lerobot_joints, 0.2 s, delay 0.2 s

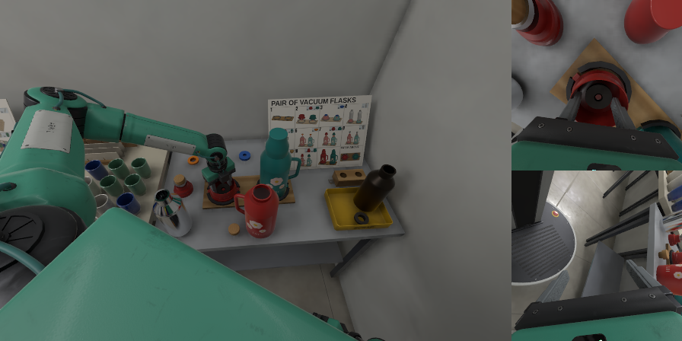R joints -33 8 -11 123 -133 81 -153, 218 -59 -6, -5 73 -68, 32 65 69, 110. L joints 77 61 -113 103 -105 59 112, 501 377 48, 0 0 -100, 90 -43 -1, 57. Torso joints 728. Base. Head 27 50. Camera 121 37 735, 57 29 -77, 45 -89 0
{"right_j1.pos": -33.5, "right_j2.pos": 8.0, "right_j3.pos": -11.4, "right_j4.pos": 122.6, "right_j5.pos": -132.7, "right_j6.pos": 81.2, "right_j7.pos": -153.0, "right_grip.pos": 100, "left_j1.pos": 77.5, "left_j2.pos": 61.1, "left_j3.pos": -113.1, "left_j4.pos": 102.7, "left_j5.pos": -105.4, "left_j6.pos": 58.9, "left_j7.pos": 111.9, "left_grip.pos": 52, "t1.pos": 728.4, "forward.pos": 0.0, "left.pos": 0.0, "turn_left.pos": 0.0, "pan.pos": 26.9, "tilt.pos": 50.0}

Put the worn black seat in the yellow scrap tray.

{"right_j1.pos": -33.5, "right_j2.pos": 8.0, "right_j3.pos": -11.4, "right_j4.pos": 122.6, "right_j5.pos": -132.6, "right_j6.pos": 81.2, "right_j7.pos": -153.0, "right_grip.pos": 100, "left_j1.pos": 77.4, "left_j2.pos": 60.8, "left_j3.pos": -113.0, "left_j4.pos": 102.6, "left_j5.pos": -105.5, "left_j6.pos": 58.9, "left_j7.pos": 112.2, "left_grip.pos": 52, "t1.pos": 728.4, "forward.pos": 0.0, "left.pos": 0.0, "turn_left.pos": 0.0, "pan.pos": 26.9, "tilt.pos": 50.0}
